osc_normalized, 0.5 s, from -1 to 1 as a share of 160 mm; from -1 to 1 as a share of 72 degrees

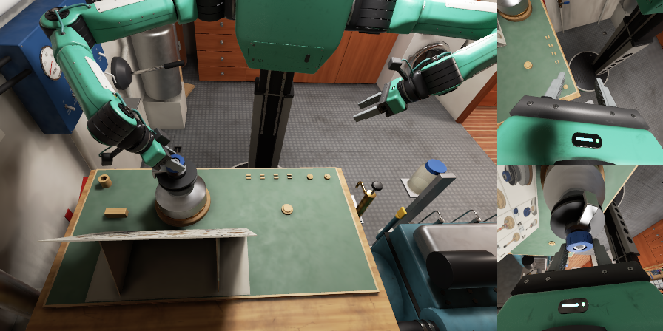R 505 -281 1122, -32 42 -85, -80 -61 0, 49. L 305 237 1196, -25 -60 -76, -92 38 1, 59. Base. Camera 980 -78 1685, -65 0 -76, -7 100 6

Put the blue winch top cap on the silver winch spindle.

[-0.001, 0.001, -0.027, 0.000, 0.000, 0.000, -0.13, 0.000, 0.000, 0.000, 0.000, 0.000, 0.000, -0.08, 0.000, 0.000, 0.000]
